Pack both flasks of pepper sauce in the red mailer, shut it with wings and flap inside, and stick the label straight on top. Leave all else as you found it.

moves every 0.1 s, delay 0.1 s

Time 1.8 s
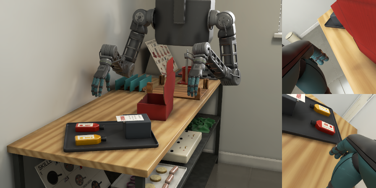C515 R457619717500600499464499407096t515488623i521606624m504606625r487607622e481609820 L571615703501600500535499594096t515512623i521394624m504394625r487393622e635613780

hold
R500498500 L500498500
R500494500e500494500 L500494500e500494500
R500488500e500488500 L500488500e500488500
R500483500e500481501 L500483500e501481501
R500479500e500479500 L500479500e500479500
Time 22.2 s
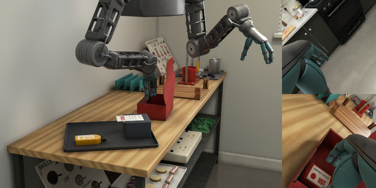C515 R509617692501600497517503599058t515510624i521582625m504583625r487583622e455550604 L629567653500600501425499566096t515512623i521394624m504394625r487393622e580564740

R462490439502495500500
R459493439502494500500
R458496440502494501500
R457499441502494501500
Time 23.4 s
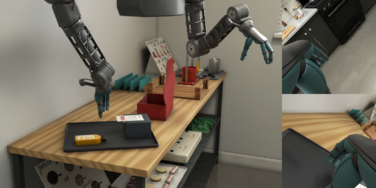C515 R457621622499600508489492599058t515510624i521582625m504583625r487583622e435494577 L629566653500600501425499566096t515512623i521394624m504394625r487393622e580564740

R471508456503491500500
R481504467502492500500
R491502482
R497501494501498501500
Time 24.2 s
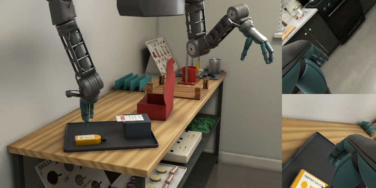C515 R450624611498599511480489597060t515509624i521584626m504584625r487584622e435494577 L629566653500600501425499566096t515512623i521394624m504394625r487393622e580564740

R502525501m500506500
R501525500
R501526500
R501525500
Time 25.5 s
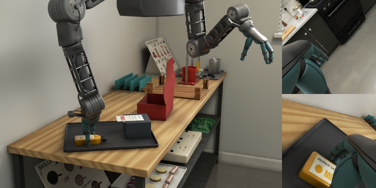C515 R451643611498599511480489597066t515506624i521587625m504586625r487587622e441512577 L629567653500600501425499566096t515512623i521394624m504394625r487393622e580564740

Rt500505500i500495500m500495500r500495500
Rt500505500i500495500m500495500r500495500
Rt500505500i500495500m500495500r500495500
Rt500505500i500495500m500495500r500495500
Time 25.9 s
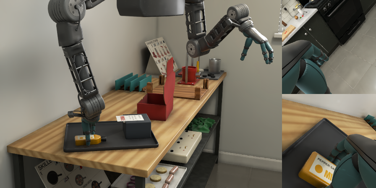C515 R451643611498599511480489597055t515511624i521581625m504581626r487582622e441512577 L629566653500600501425499566096t515512623i521394624m504394625r487393622e580564740

Ri500495500m500495500r500495500
Rt500499500i500495500m500499500r500495500
Rt500505500i500498500m500499500r500495500
Rt501514499i500495499m500497499r500499500
Rt501523496i500491498m500494498r500498499
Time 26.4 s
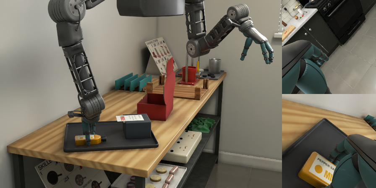C515 R451643611498599511480489597051t515512625i521578626m504578626r487577622e441512577 L629566653500600501425499566096t515512623i521394624m504394625r487393622e580564740

Rt501524496i500489498r501497499
Rt501523496i500487498m501492498
R500493500t500523496
R501480500r500497500
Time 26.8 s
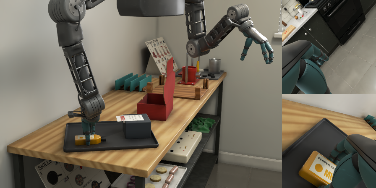C515 R451642611498599511480489597049t516514624i521578625m504577625r488578621e441511577 L629566653500600501425499566096t515512623i521394624m504394625r487393622e580565740

R507465503500502500500i499487498
R518452509500505500500
R528451521500507499500
R533457535500507499500
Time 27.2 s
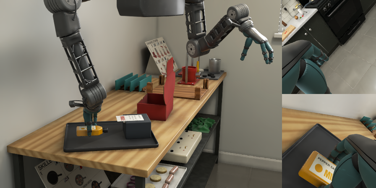C515 R457625615499599511485489598049t516514624i521577625m504577625r487577622e436497577 L629566653500600501425500566096t515512623i521394624m504394625r487393622e580564740

R535468548500507500500
R536477555501507500500
R535485558501507500500
R534490560501506500500
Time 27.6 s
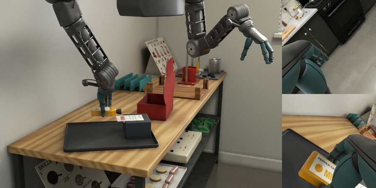C515 R470615633500599511493489599049t516514624i521577625m504577625r487577622e436497577 L629566653500600501425499566096t515512623i521394624m504394625r487393622e580564740

R534493562500506499500e514535499
R533496563500506499500e517543502
R533498562500505500500
R531500562501505500500
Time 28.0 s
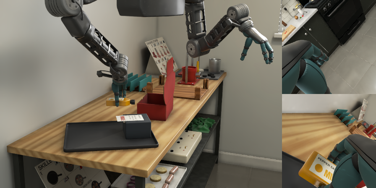C515 R485613661501599511501489599049t516514624i521577625m504577625r487577622e442514578 L629566653500600501425499566096t515512623i521394624m504394625r487393622e580564740

R532502562501505500500
R532504562500505500500
R532504562500506500500
R532505561500506500500
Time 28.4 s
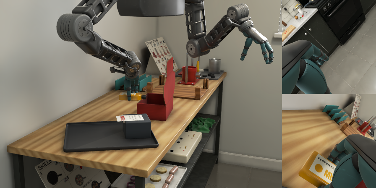C515 R498615686501599511508489599049t516514624i521577625m504577625r487577622e449537590 L629566653500600501425499566096t515512623i521394624m504394625r487393622e580565740

R532506560500506500500
R534506561500505499500
R534505559501506499500
R535505556501506499500t499523496m500493499
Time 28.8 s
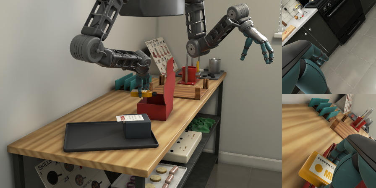C515 R509617708502599511515489598049t516514624i521577625m504577625r487577622e457555611 L629566653500600501425499566096t515512623i521394624m504394625r487393622e580564740

R532504547500506500500
R527502536500505500500
R517501521500504500500
R508501508
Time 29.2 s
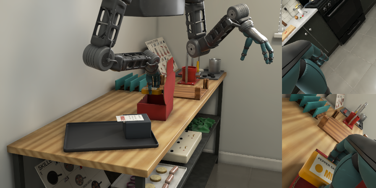C515 R522619726503599511523489597049t515514624i521577625m504577625r487578622e464561627 L629566653500600501425499566096t515512623i521394624m504394625r487393622e580564740

hold
hold
hold
R503510500500499499500
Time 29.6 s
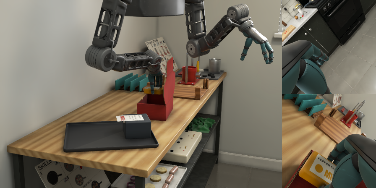C515 R523619727503599511524489596049t515514624i521577625m504577625r487578622e464561627 L629566653500600501425499566096t515512623i521394624m504394625r487393622e580564740

R506522500
R506532500499499499500
R503534500
R500535500
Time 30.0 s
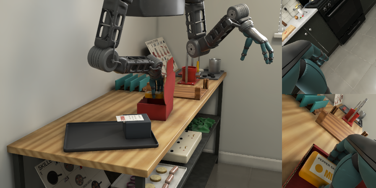C515 R525629727504599510523489597049t515514624i521577625m504577625r487578622e468563628 L629566653500600501425499566096t515512623i521394624m504394625r487393622e580564740

R501534499
R503528499
R505520499
R504510500
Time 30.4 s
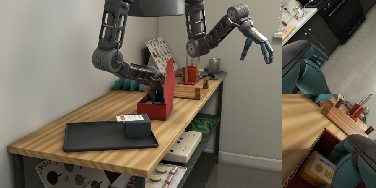C515 R526642726504599510523489597049t515514624i521577625m504577626r487578622e472564630 L629566653500600501425499566096t515512623i521394624m504394625r487393622e580564740

R501503500
hold
R500499500
Rt500517498i500491499m500495499
R500500499t500506500i500497500m500498500r500499500
Rt500499500i500501500m500501500r500501500
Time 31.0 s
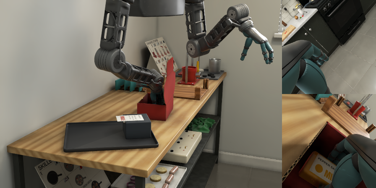C515 R526643726504599510523489597049t515513624i521577625m504577626r487578622e473564630 L629566653500600501425499566096t515512623i521394624m504394625r487393622e580564740

R500500499t500497500i500503500m500503500r500504500
R499498499t500497500i500504500m500505500r500505500
R497488499
R495476500i500502500m500502500
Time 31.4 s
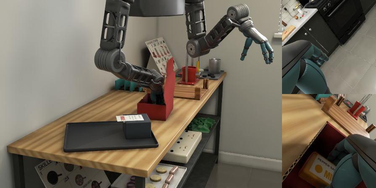C515 R526642726504599510523489597056t515510625i521581625m504581626r487582622e472564629 L629566653500600501425499566096t515512623i521394624m504394625r487393622e580564740

R494463501t500500499m500501500r500501500
R495456502t500501500i500501500
R496459501
R497467501t500501500
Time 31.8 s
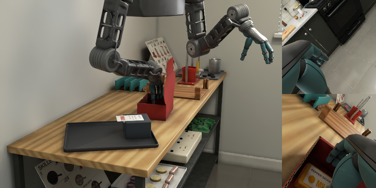C515 R524627726504599510523489597058t515510624i521582625m504583626r487583622e466562627 L629566653500600501425499566096t515512623i521394624m504394625r487393622e580564740

R498481500
R500493500
hold
hold
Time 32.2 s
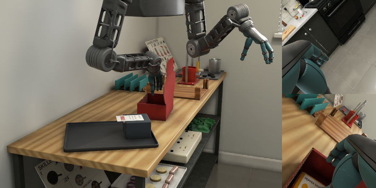C515 R523621726504599510523489597057t515511624i521583625m504583626r487583622e465562627 L629566653500600501425499566096t515512623i521394624m504394625r487393622e580565740

hold
R500499500
R500495500e498495501 L500495500e500495500
R500488500e498487501 L500488500e500487500
R500480500e499480501 L500479500e500480499
R500474500e499477500 L500474500e501478498
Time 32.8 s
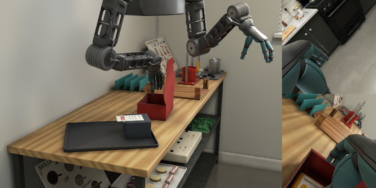C515 R523616726504599510523489597057t515511624i521583625m504583626r487583622e464557627 L629562653500600501425499566096t515512623i521394624m504394625r487393622e580560740

R500473500e499477500 L500473500e502477497
R499475500e500478500 L500476500e501478499
R500478500e500478500 L500478500e500478500
R500479500e500478500 L500478500e500478500
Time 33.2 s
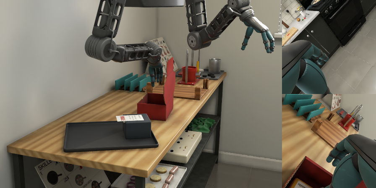C515 R523607726504599510523489597057t515511624i521583625m504583626r487583622e464548627 L629553653500600501425499566096t515512623i521394624m504394625r487393622e581551739

R500482500e501478500 L500481500e499478502
R500489500e501483500 L500489500e498482504
L500497500
hold
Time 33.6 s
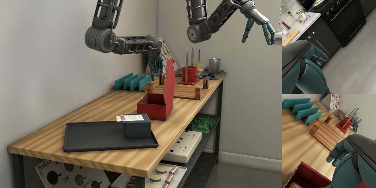C515 R523601726504599510523489597057t515511624i521583625m504583626r487583622e464541628 L629546653500600501425499566096t515512623i521394624m504394625r487393622e580544740

hold
hold
R499500499500499500500t500502500i500499500m500498500r500499500 L497500500501500499500t500499500i500501500m500501500r500501500
R499502491499494498500t500506500i500495500m500494500r500495500 L484504498503502494500t500489501i500512501m500512500r500512500e504498509
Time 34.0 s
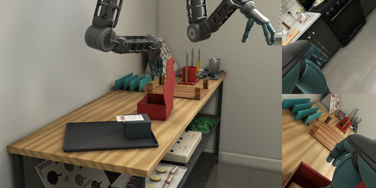C515 R523601726504599510522489597057t515511624i521582625m504582626r487583622e464542627 L629547653500600501425500566096t515512623i521395624m504394625r487393622e580544740

R499504481497488495500 L469509495507505488500i500513501e502498514
R499501467495481492500t500505500i500495500m500494499r500495500 L454515496512508481500t500485501i500513501m500512500r500512500e498498515
R497495456494476490500t500504500i500496500r500496500 L445520499515511477500t500487500i500512500m500512500r500512500e495498513
R496486447493473488500t500502500i500498500m500499500 L445524507517514476500t500487500i500511500m500512500r500512500e497497518
